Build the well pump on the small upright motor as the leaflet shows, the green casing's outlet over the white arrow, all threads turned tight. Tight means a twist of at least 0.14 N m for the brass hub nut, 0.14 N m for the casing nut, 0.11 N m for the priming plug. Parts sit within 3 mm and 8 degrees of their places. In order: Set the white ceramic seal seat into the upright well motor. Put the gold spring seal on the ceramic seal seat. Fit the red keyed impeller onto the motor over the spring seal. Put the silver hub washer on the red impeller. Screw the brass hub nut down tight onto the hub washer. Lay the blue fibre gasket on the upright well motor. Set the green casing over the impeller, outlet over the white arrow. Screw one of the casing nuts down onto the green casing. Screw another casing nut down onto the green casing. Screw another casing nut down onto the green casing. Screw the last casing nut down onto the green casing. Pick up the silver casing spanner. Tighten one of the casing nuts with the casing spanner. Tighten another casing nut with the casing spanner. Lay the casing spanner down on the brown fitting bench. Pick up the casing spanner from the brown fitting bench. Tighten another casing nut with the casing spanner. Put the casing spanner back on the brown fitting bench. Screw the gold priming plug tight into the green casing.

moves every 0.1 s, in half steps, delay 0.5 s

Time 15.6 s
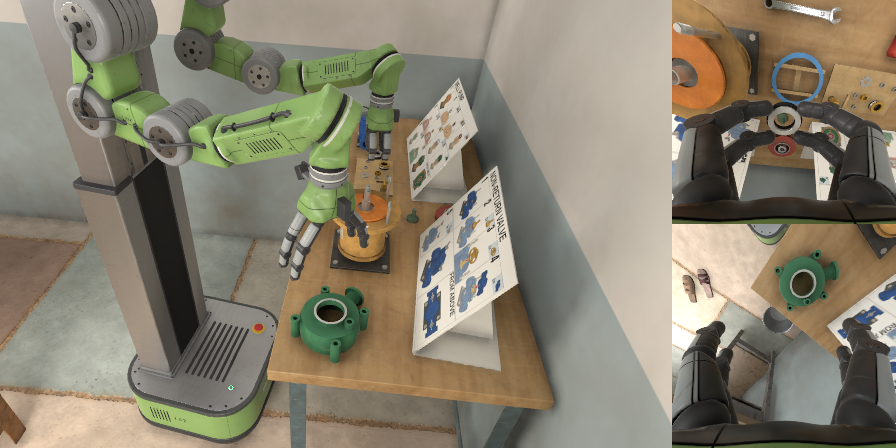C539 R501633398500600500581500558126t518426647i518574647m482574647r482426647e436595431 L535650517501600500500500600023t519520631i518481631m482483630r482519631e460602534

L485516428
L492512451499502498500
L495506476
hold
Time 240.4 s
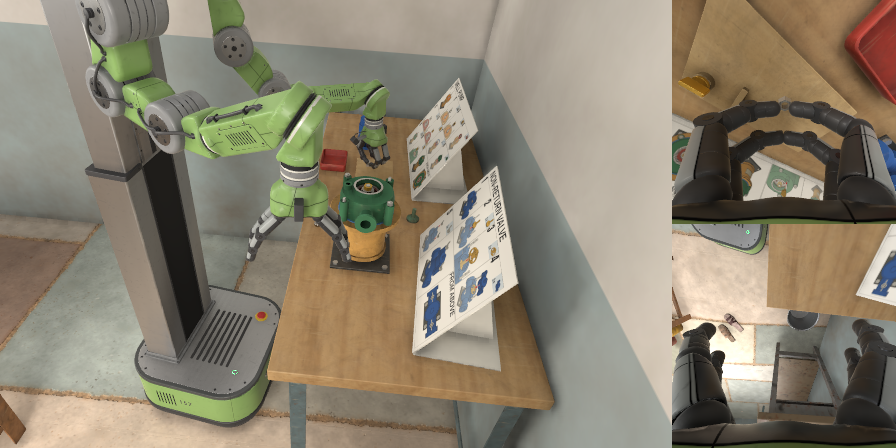C539 R490633398500600499600500503126t518418642i518582642m482582642r482418642e432595442 L542694580509599506445500584007t519512630i518488630m482494630r482506630e461627560

L496424405498488501500
L492426403500488503500
L488426404500488503500
L482426404498488501500
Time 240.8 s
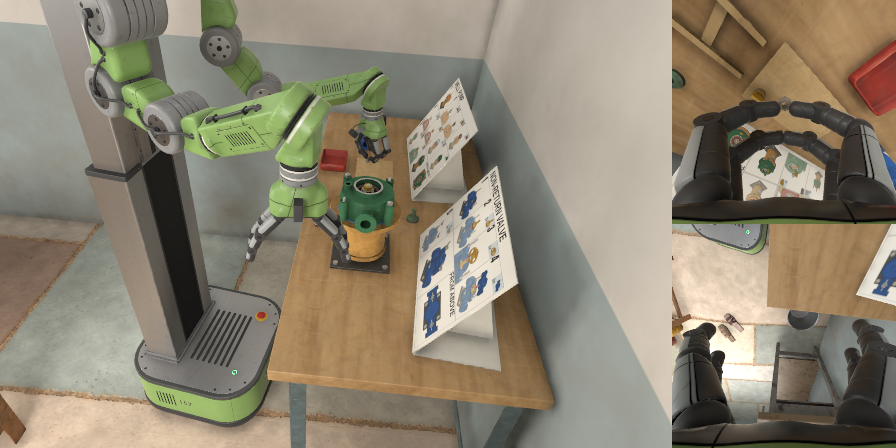C539 R490633397500600499600500503126t518418642i518582642m482582642r482418642e432595442 L539677560510599507440500580007t519512630i518488630m482494630r482506630e457626555

L477428403498488501500
L472432405498488501500
L465442403498488501500
L456472398498488501500
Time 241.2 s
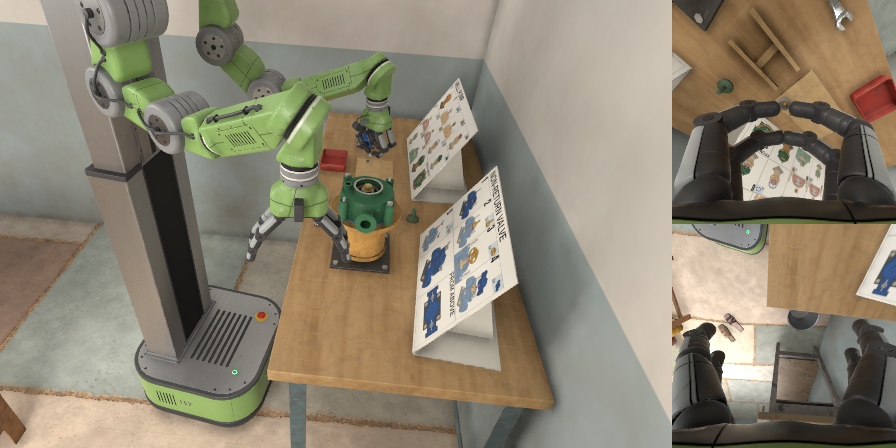C539 R490633398500600499600500503126t518418642i518582642m482582642r482418642e432596442 L538661539508599508433500574007t519512630i518488630m482494630r482506630e461622549

L449500396498490501500
L449514393498490501500
L452520393498490501500
L460518397497492500500
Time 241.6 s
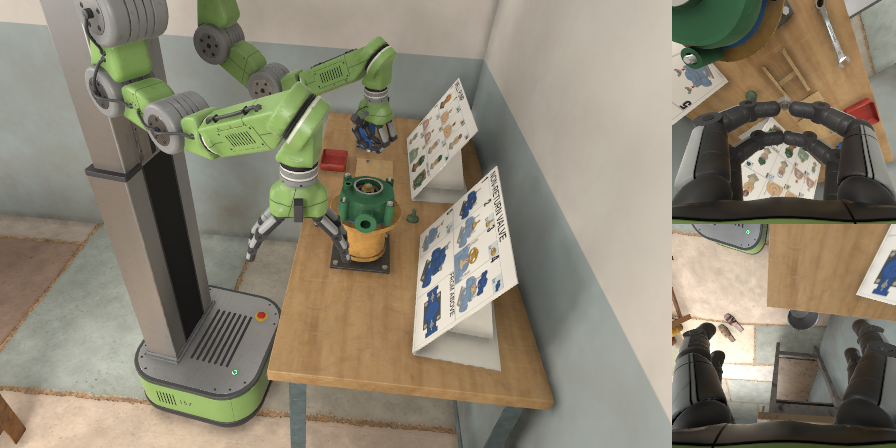C539 R490633397500600499600500503126t518418642i518582642m482582642r482418642e432595442 L532647518508599508426500568007t519512630i518488630m482494630r482506630e463614542

L471516406497494500500
L478512426
L485508449498498501500
L492502475
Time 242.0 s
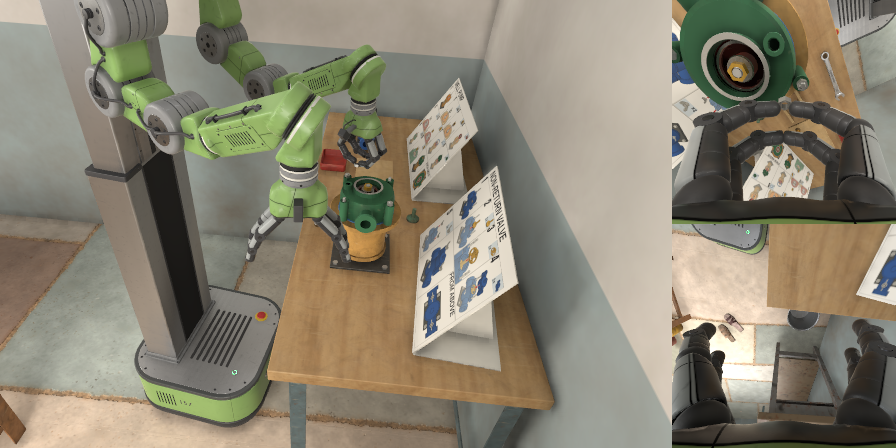C539 R490633397500600499600500503126t518418642i518582642m482582642r482418642e432596442 L522649494506599509421499561007t519512630i518488630m482494630r482506630e461614533

Le492466507
hold
Le492468512
L500500503499500498500
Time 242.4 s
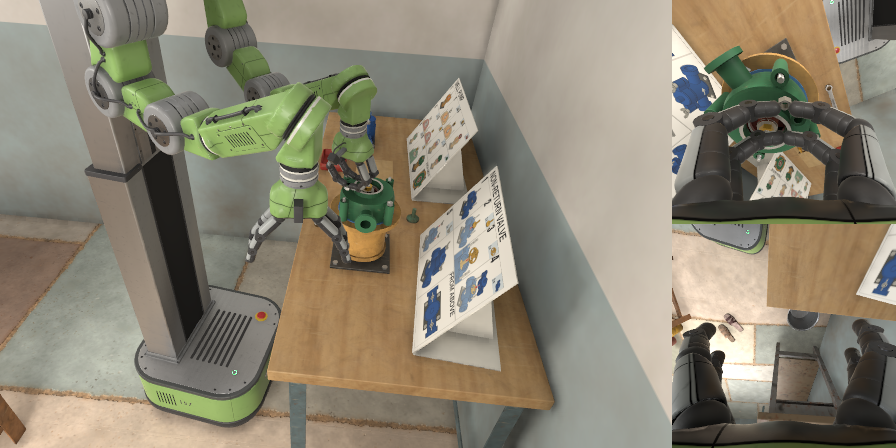C539 R490633397500600499600500503126t518418642i518582642m482582642r482418642e432596442 L517652477506599510419499559007t519512630i518488630m482494630r482506630e463615524

L498500501
L496500498
L493506498
L493510498499500498500
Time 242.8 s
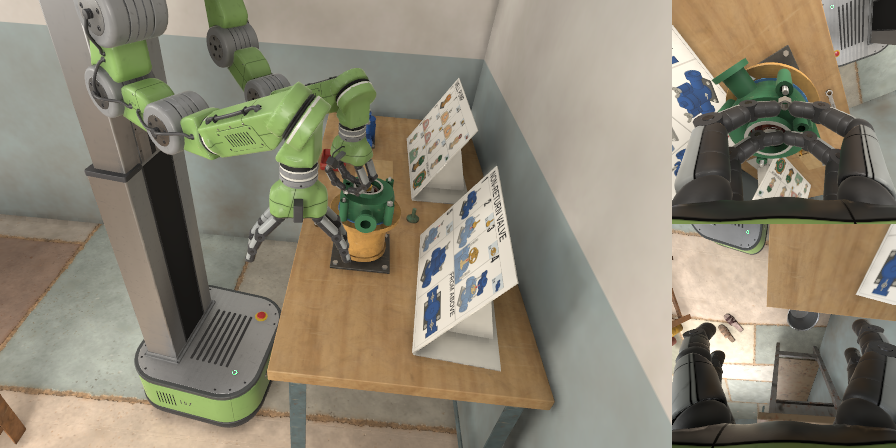C539 R490633397500600499600500503126t518418642i518582642m482582642r482418642e432595442 L517652476506599509419499559007t519512630i518488630m482494630r482506630e463615524

L494514500t500497498i500504499m500504498
L497514500e498504501
L500510503e500496503
hold
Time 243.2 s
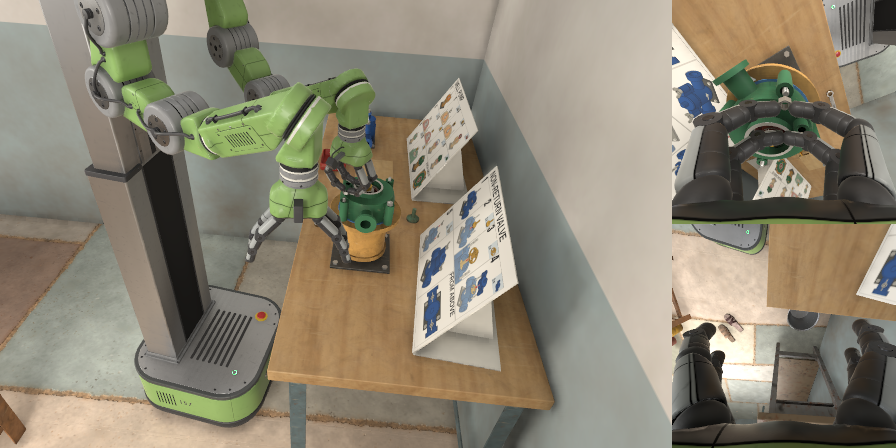C539 R490633397500600499600500503126t518418642i518582642m482582642r482418642e432596442 L516653476506599509419500558007t519512630i518488630m482494630r482506630e463616524

hold
hold
L503500497502546499500
L508500491505592496500
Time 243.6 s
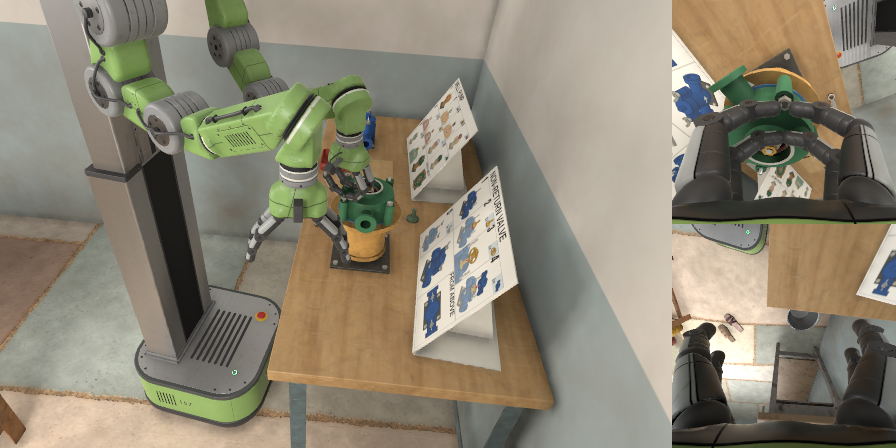C539 R490633397500600499600500503126t518418642i518582642m482582642r482418642e432595442 L516655475507599508419501558007t519512630i518489630m482494630r482506630e462617524

L505500488503608495500
L502500487502610493500
L498500486502610493500
L495500486502610493500
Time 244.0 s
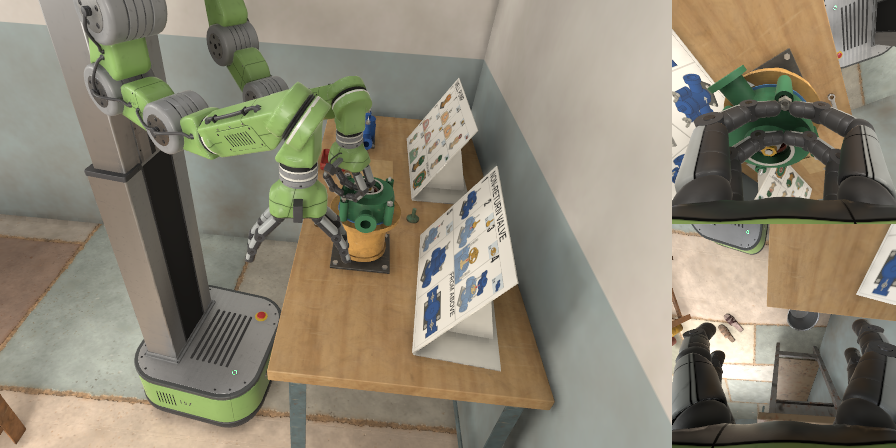C539 R490633397500600499600500503126t518418642i518582642m482582642r482418642e432595442 L517655475508599507428501569007t519512630i518489630m482494630r482506630e462617525

L492500488499610496500
L488500489499610498500
L486500491500610500500
L483500493500610500500
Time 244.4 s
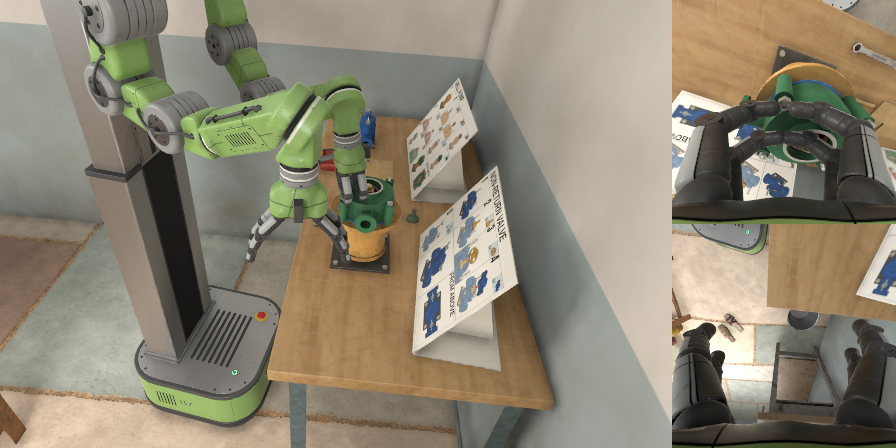C539 R490633397500600499600500503126t518418642i518582642m482582642r482418642e432595442 L518655471516599499502500600007t519512630i518488630m482494630r482506630e459618526

L482500497499610498500
L482500500499610498500
L483500505500608500500
L482500507500608500500
